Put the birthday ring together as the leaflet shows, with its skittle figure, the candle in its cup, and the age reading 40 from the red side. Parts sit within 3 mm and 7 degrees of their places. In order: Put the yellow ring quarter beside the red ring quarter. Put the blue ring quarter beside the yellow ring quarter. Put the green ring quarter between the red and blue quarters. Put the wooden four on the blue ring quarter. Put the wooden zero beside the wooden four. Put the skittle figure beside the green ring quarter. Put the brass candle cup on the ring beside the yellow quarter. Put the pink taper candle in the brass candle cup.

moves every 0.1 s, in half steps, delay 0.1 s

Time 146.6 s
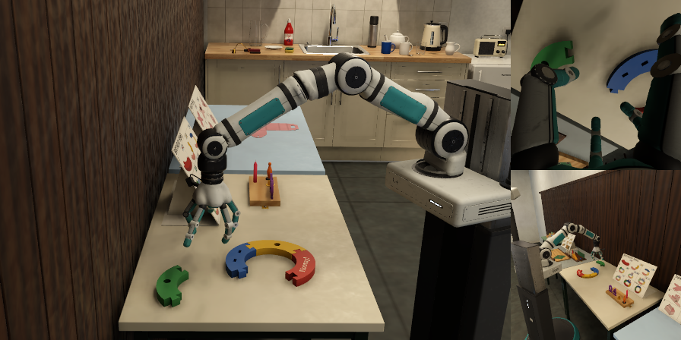C520 R475685625500600500598500479090t500447647i612464629m531543646r469543647l387464629e565579647

B503500500
B512499500
B523497500
B532496500
B535496500
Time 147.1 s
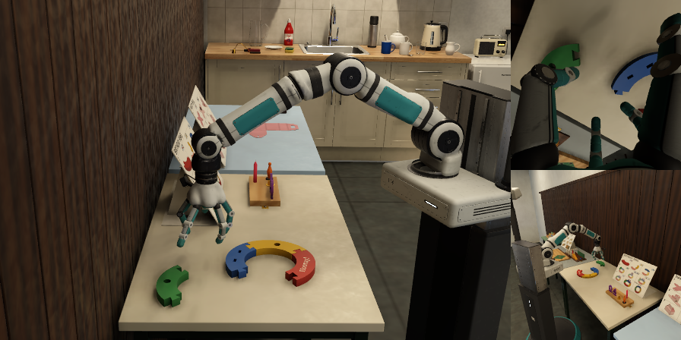C520 R469685623499600500598501479090t500447647i612464629m531543646r469543647l387464629e560579645

B531496500
B522497500
R507492505500500500500
hold
R506496502
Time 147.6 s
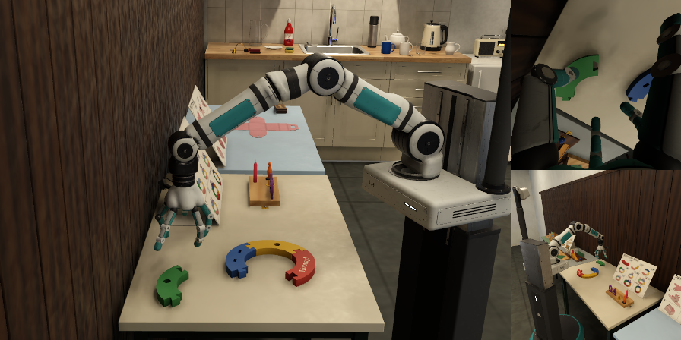C520 R457685620500600500598500479090t500447647i612464629m531543646r469543647l387464629e547578642

hold
hold
hold
hold
hold
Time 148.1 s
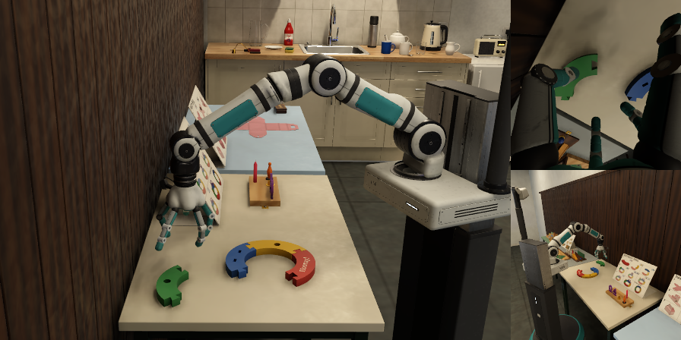C520 R458685620500600500598500479090t500447647i612464629m531543646r469543647l387464629e547579642

R496504495496500512500
R490512490493500527500
R491514489489498541500
R492512490486498551500
R488518482487498547500
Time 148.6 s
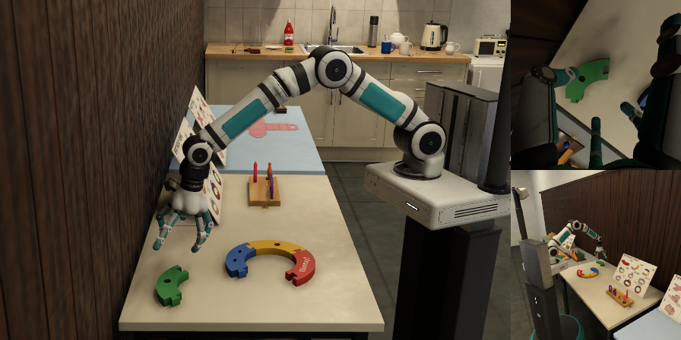C520 R455688617479598494596520479090t500447647i612464629m531543646r469543647l387464629e551573642

R473534469491496530500
R465544463498496506500
R472534473507496480500
R485518487511498464500
R492512494513500458500
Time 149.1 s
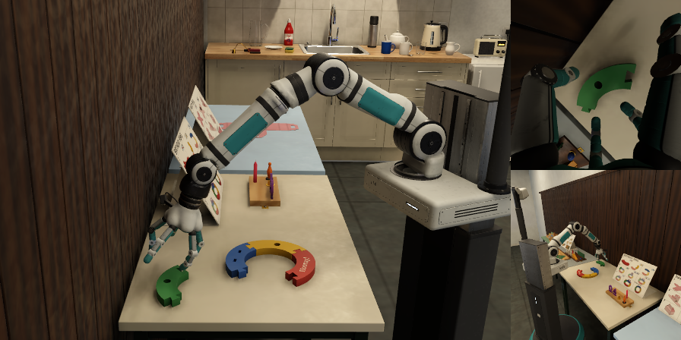C520 R448696610472596492595527482090t500447647i612464629m531543646r469543647l387464629e549578639

R493520495510500461500
R495526497510498465500
R497526500505498479500
R502522501503500492500
R503510502
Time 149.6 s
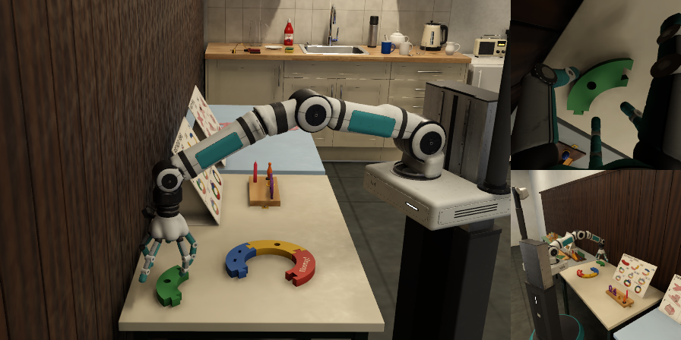C520 R447703609500600500599500483090t500447647i612464629m531543646r469543647l387464629e539601636

hold
hold
R500514503t500503500m499497501r502497500
R502532504t500505500m498496501r503496500
R502544504t500505500m497496500r503496500
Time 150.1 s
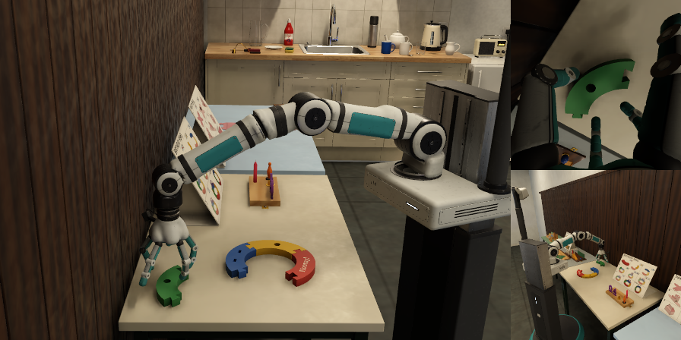C520 R447706609500600500599500483087t500448647i612464629m530542647r470542647l387464629e538603636

R500542503499500502500t500505500m497496500r503496500
R500532503t500508498i499500501m496494498r504494498l501500502
R502518501t500502500i501500500m499499500r501499500l500499500
R502508501m500500501r500499500
Rm501501501r499501501
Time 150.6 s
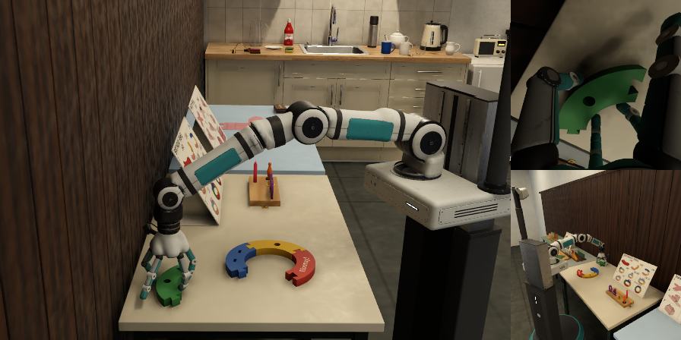C520 R447715609500600500599500483073t500456646i613463629m526536646r474537646l388463629e537609636

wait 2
Rt500504500m497497500r502497500
Rt500506500m497495500r503496500
Rt500506500m497495500r503496500
Rt500506500m497495500r503496500
Rt500501500m496496500r503496500
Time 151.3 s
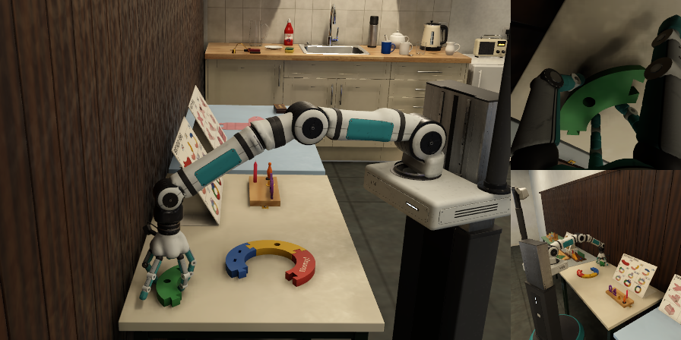C520 R447715609500600500599500483066t500460647i611464631m524533647r475534647l387463629e537610636

Rm499499500r503496500
Rt500514495i500499500m494491496r506491497l502501502
Rt500527488i497501502m489482491r511483492l506502505
Rt500535481i494502505m484475486r515477487
R502498501t500533483i494502505m488475488r511477489l506502505
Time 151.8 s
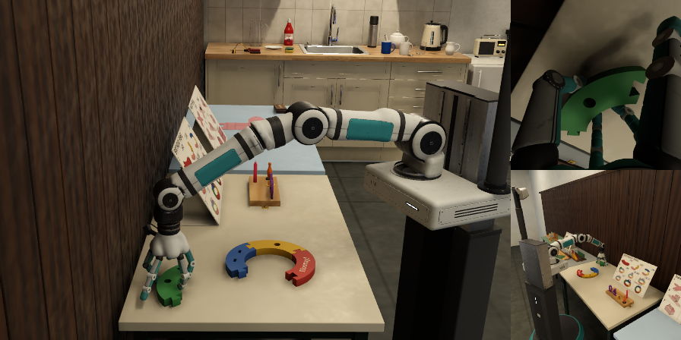C520 R447715609500600500599500483054t500464646i609465633m517530645r482530645l391464632e537610636

Rt500533483i494502505m493476490r507475489l506502505
Ri494502505m499476492r502476491l506502505
R503490502500504500500i494502504m501476492r500475491l506502504
R503474502500510500500t500532483i495502503m501475491l506503504
R509460501500530500500i497501502m502475491r499475491l506503504
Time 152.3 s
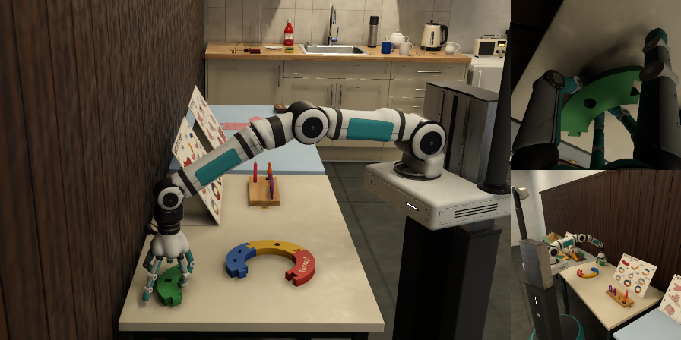C520 R447714609500600500598500481049t500464646i600468640m512528644r487529644l400467639e537609636

R519456501500558500500i495501503m503475491r498474491l507502504
R528460502500582500500i495501503m504475491r497474491l507502504
R533470501498596499500i497501502m505474491r496474491
R536478501498602499500i498501501m506474491r495474491l504501502
R537482499500604500500m507474492r494474492
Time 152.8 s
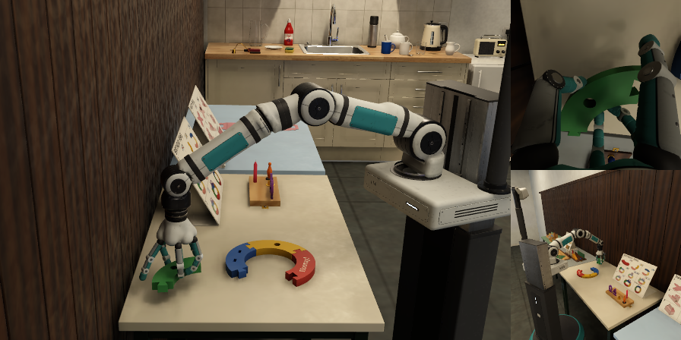C520 R453705609500600500566500425049t500464646i595469643m512528644r486529644l408470644e540597636

R534484500500604500500m508474492r493474492
R534486500498604499500i499500500m509474492r492474492l501501500
R533488501498604499500i499500500m510474492r491473491
R532490500500604500500i498501501m511474492
R530490502500604500500i497501501m512474492r490473491
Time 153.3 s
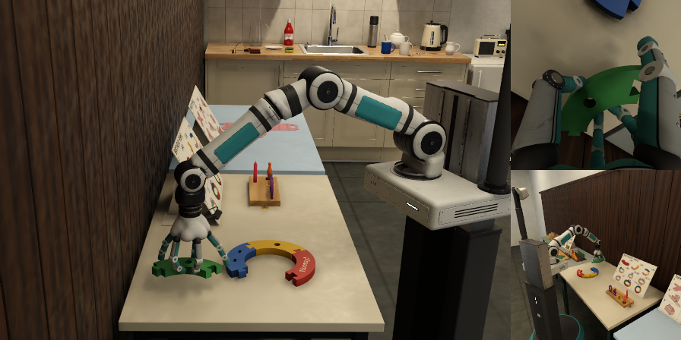C520 R462702609499600500476499403049t500463646i592470644m513527644r486528644l411471645e545586636

R530492502500604497500t500534482m513474492r489473491
R530492502498604499500m514474492r488473492
R530492502500604500500m515474492r487473492
R530490502500604500500
R532492500498604499500
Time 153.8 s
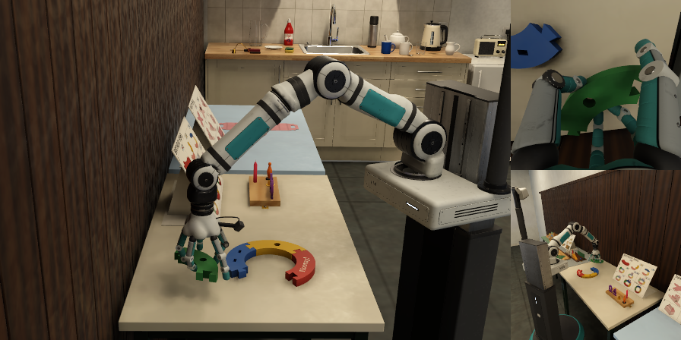C520 R470700609499600500407499464050t500463646i589471645m513527644r485528645l411471645e549579636

R532494500498604499500
R530492502500604500500
R532492503500604500500
R533492501498604499500
R536492498498604499500
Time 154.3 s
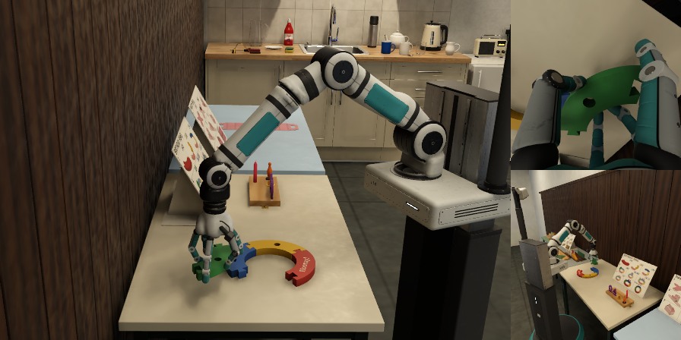C520 R478699608499600500417500556050t500463646i589471645m513527644r485528645l411471645e553573636

R537494496500604500500
R538500495501602498500
R538508495500600500500
R532518496500590500500
R521528498500574500500
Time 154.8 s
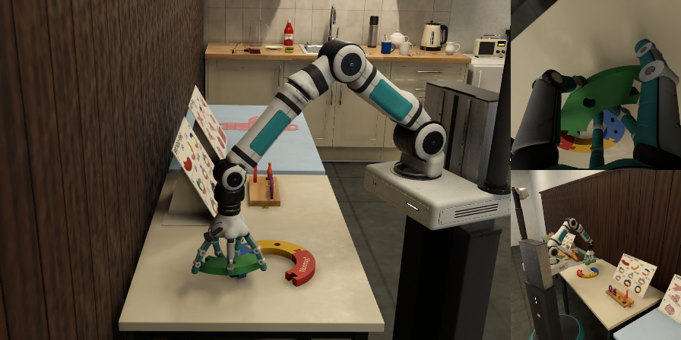C520 R488700607499600500496500600050t500463646i589471645m513527644r485528645l411471645e557568635

R510530500498552499500
R506526502498532499500
R503514502500516500500
R502506501500506500500
R502500501
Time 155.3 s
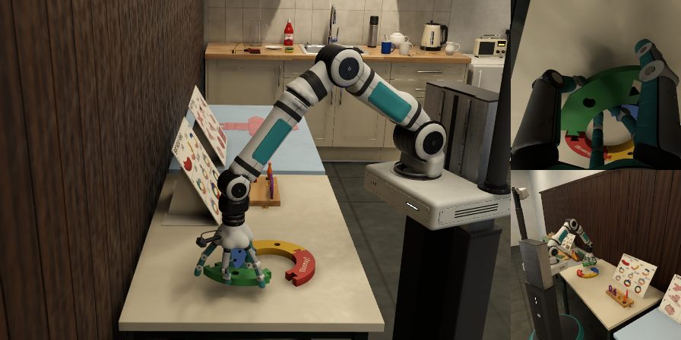C520 R490707606500600500532500595050t500463646i589471645m513527644r485528645l411471645e556571634

hold
Rt500534481m516474492r487473491
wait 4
R516498511
R537498521
R553500529498502499500
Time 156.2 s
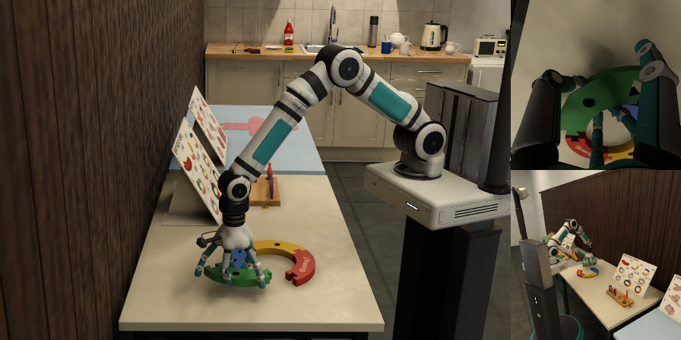C520 R491707607500600500532500595050t500463646i589471645m513527644r485528645l411471645e556570634

R559500534
R561502535498500499500
R554502531498500499500
R538504522
R522504513
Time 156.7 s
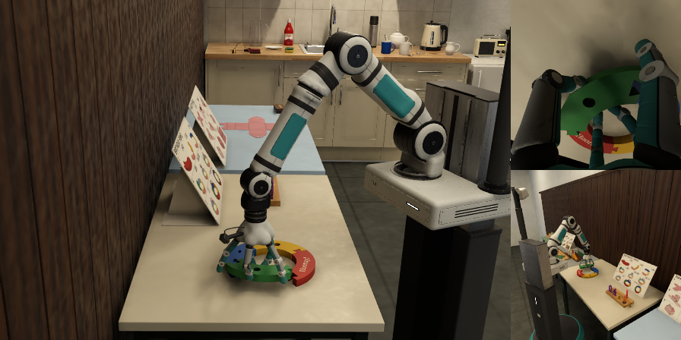C520 R506708614500600498532501595050t500463646i589471645m513527644r485527645l411471645e562563637

R513502506
hold
hold
hold
R500500503
R500502503
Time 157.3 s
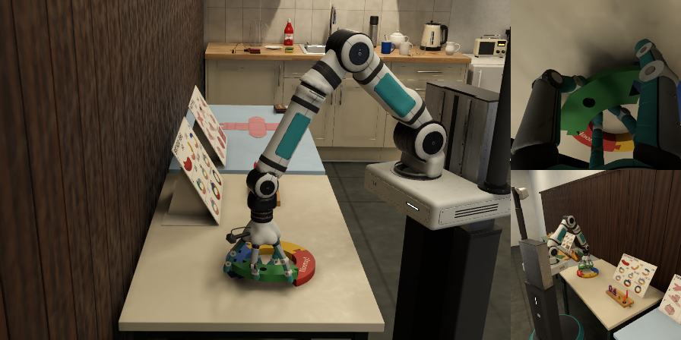C520 R509709616501600498533501595050t500463646i589471645m513527644r485527645l411471645e562562638

R500504503
R502506501
R502506501
R502504501
Rt500535480m516475493
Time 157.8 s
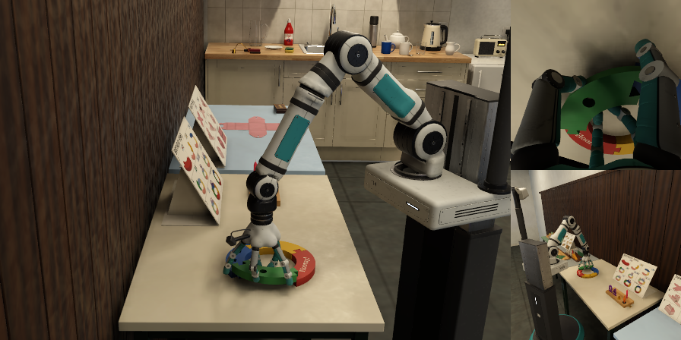C520 R509710616501600499533501595050t500463646i589471645m513527644r485527645l411471645e562563637

R500500503498500499500
hold
hold
R502496501
R503494500
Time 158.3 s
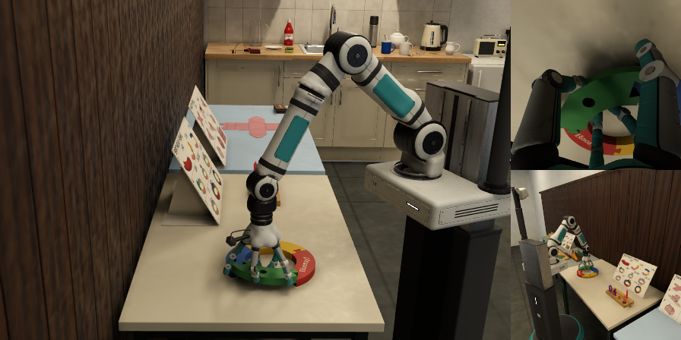C520 R509711616501600498532502595050t500463646i589471645m513527644r484527645l411471645e561563637

hold
R502496504
hold
R499496504
hold
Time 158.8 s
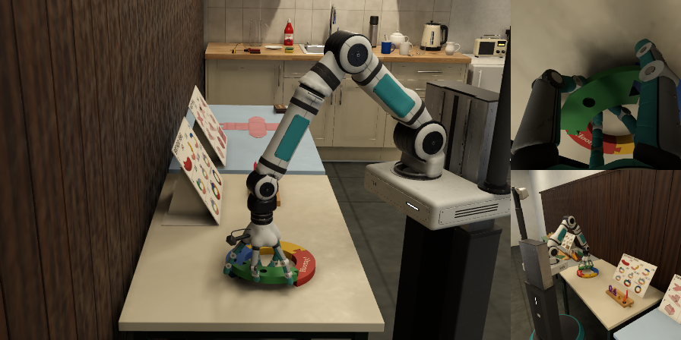C520 R509710616501600498532502595050t500463646i589471645m514527644r485527645l411471645e562563638

R499498502
R498498499
Rr489474492
R502500501
R503502502
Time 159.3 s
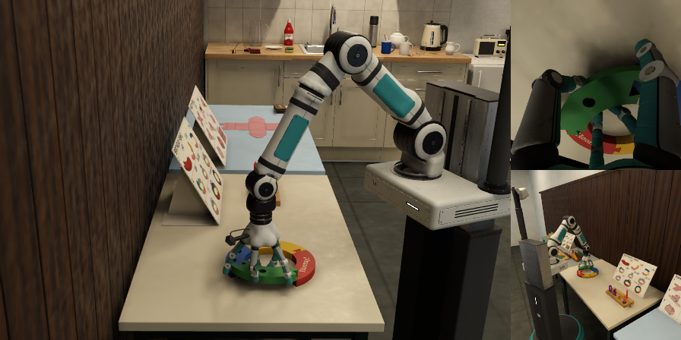C520 R508710616501600498533502595050t500463646i589471645m514527644r485528645l411471645e561563638

hold
hold
hold
R500510503
R500520503
R502522501
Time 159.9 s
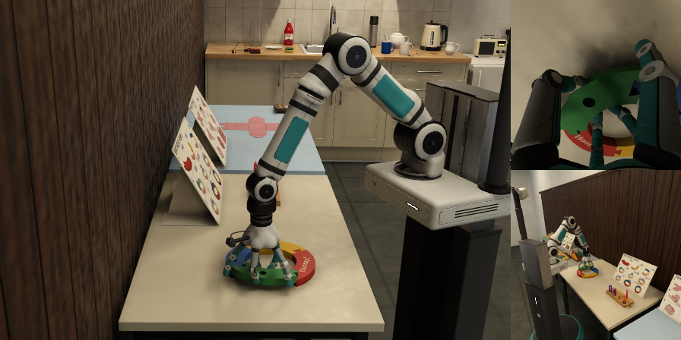C520 R508712616501600498532502595050t500463646i589471645m514527644r485528645l411471645e561564637

R502516501
hold
R500500503
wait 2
Rt500528487m511481496r493480495
Rt500510497m502494499r500495499
R502498501t500499500m500501500r499500500
Rm501500500r499500500
Rm501500500r498500500
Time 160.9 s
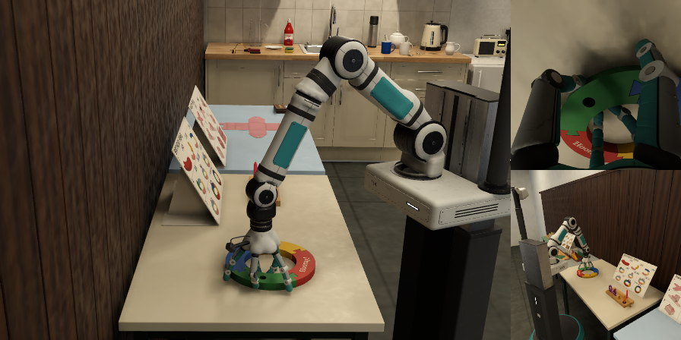C520 R509715616501600498533501595053t500460646i589471645m514529645r485529645l411471645e559566637

R500494503t500500499m502500500r498500500
R500474503t500498500m503502500r497502500
R501454508500498500500t500494500i508498496m509507501r492507501l492497496
R505442542500490503500t500490500i513496492m514511501r489510501l487496493
R509442585499482504500t500493500i513496492m510508501r491507501l487496492
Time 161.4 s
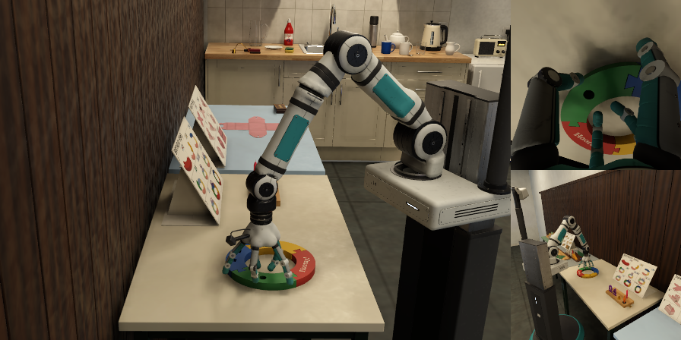C520 R509709617501600498531502595065t500456646i593470643m520533645r480533646l407470643e561563638

R509450616498472510500t500498501i512496492l487496491
R510460632500464514500t500501500i509497494l489496492
R511470637505458518500i508497494r499501500l492497494
R511474637508456520500i506498495l495498496
R513476636512452518500
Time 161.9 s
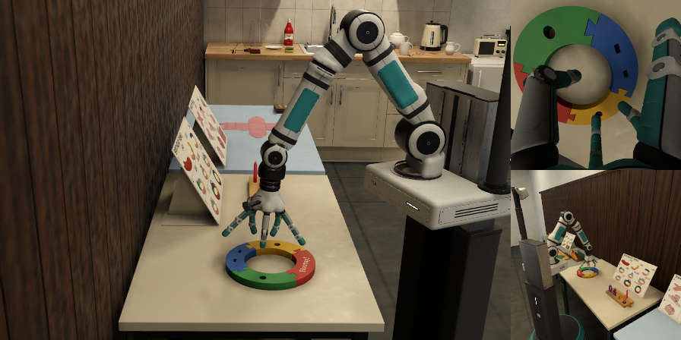C520 R511698649489599497500503600079t500452646i610464631m527539646r473539646l389464631e572551654

R513478636517448517500
R513480636521446512500
R513480636523446509500
R510480636525446503500
R510482636526446501500
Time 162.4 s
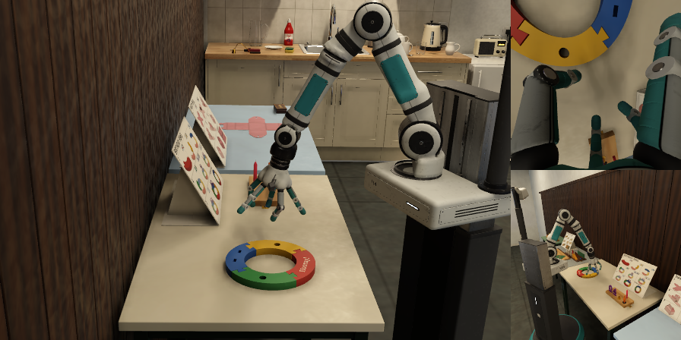C520 R514692685477597504454485588080t500452646i612463630m527539646r472539646l389464631e582546668

R510482636527444499500
R513482636527444497500
R511482637525446493500
R511484637520450485500
R509486638512452479500
